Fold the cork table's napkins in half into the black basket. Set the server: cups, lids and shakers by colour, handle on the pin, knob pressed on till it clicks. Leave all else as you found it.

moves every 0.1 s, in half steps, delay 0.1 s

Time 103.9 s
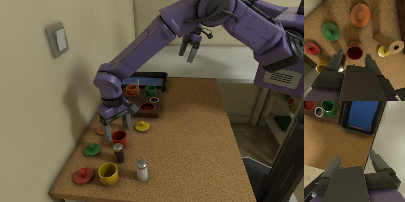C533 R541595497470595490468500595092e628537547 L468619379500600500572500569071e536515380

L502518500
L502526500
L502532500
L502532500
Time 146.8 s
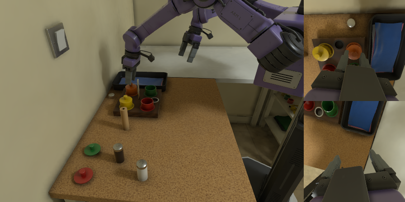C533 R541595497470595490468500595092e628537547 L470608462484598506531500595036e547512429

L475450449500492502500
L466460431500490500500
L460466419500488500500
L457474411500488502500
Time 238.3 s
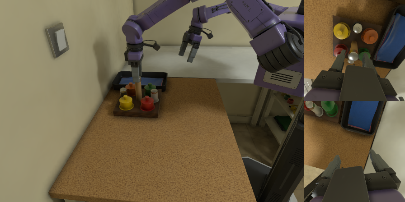C533 R541595497471595490468500595092e628537547 L482598447500600500511500599054e554504429

L500490498500500500506
L500480500
L502470498500500500506
L504462492
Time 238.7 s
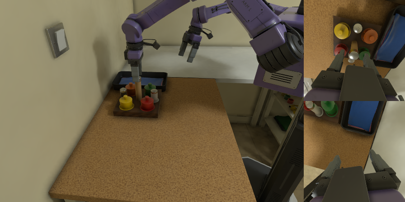C533 R541595497471595490468500595092e628537547 L482596446500600500511500599066e555503429

L507458482500500500507
L513458466
L517460452500500500505
L524466437
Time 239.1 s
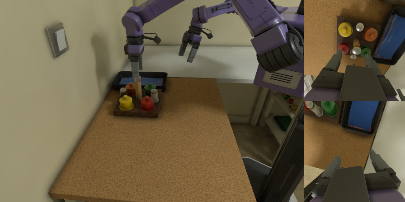C533 R541595497471595490468500595092e628537547 L483589442500600500511500599078e558499426

L528470427500502500504e531464471
L530478421e533464469
L532484415500504502500e533466467
L533492411500506504500e533468463
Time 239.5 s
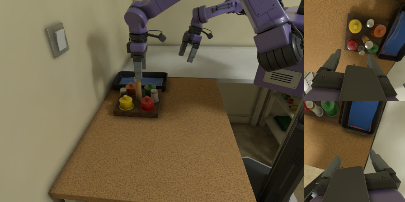C533 R541595497471595490468500595092e628537547 L488585429499600500512500599082e564493420

L535498407500508504504
L537502407500508504500
L537502407500508504500
L537502407500508504500
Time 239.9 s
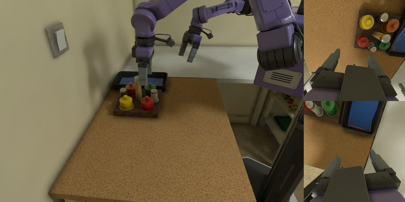C533 R541595497471595490468500595092e628537547 L494585414496600501516499599086e569488413

L537502405500508504504e529480467
L537502407500508504500e528486485
L535502409500508504500e526492501
L534502415500508504500e520496505
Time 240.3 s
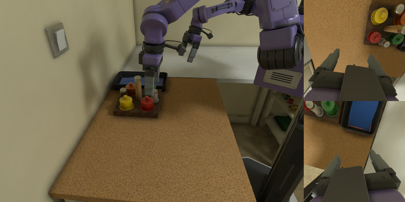C533 R541595497471595490468500595092e628537547 L501585398494600502521499598090e574485409

L528502425500506504500e514498506
L522502443500504504500e508498506
L517502459e504498506
L509500478
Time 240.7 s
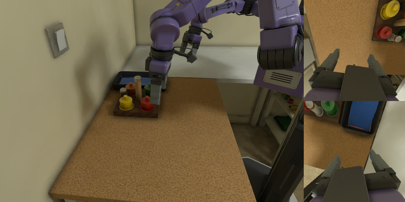C533 R541595497471595490468500595092e628537547 L505585387492600503524499597090e576484409

hold
hold
hold
hold
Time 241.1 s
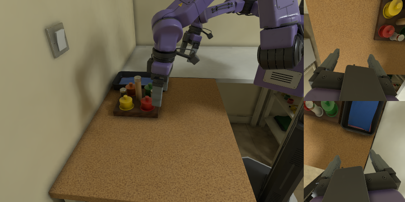C533 R541595497471595490468500595092e628537547 L505585386491600502524500597090e576484409

hold
hold
hold
hold
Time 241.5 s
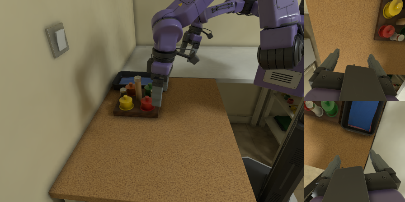C533 R541595497471595490468500595092e628537547 L505585386492600502524500597090e576484409

hold
hold
hold
hold
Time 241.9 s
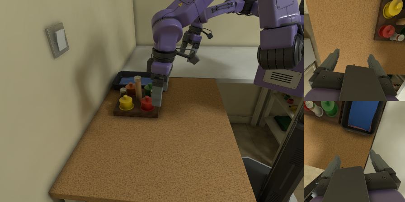C533 R541595497471595490468500595092e628537547 L505585386492600502524500597090e576484409

done
